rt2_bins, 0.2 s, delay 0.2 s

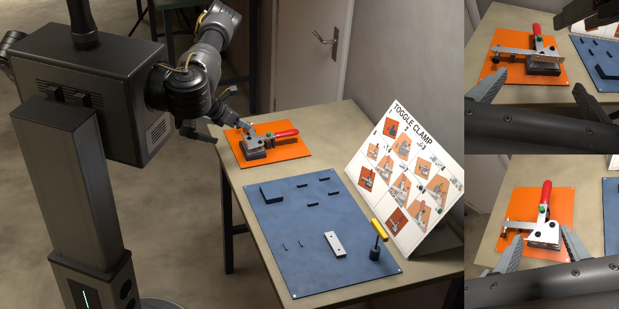R 500 -210 1025, 62 -39 -68, -53 -85 0, 60. L 489 -106 965, 43 -81 -40, -88 -47 0, 105. Camera -900 -823 2086, 71 33 -62, 41 -91 -2

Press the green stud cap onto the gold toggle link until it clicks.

1 128 128 128 128 128 128 116 128 128 128 128 128 128 12
